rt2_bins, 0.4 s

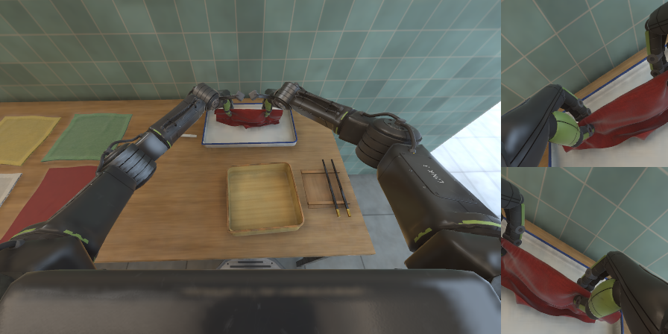R 709 -66 63, 16 15 -97, 98 4 17, 1, tips 15 30 124, 24 46 124, 6 46 125, -10 42 57, -21 41 52. L 710 87 59, 16 -15 -97, -98 5 -17, 0, tips 16 -37 125, 24 -51 125, 7 -50 127, -10 -43 57, -22 -41 52. Base. Head 0 57. Camera 96 0 587, 54 0 -84, 0 -100 0

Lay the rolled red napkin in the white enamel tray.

0 115 128 126 128 131 128 255 128 128 128 128 128 128 128 128 128 128 128 128 128 128 128 114 127 126 128 130 128 255 128 128 128 128 128 128 128 128 128 128 128 128 128 128 128 128 128 128 128 128
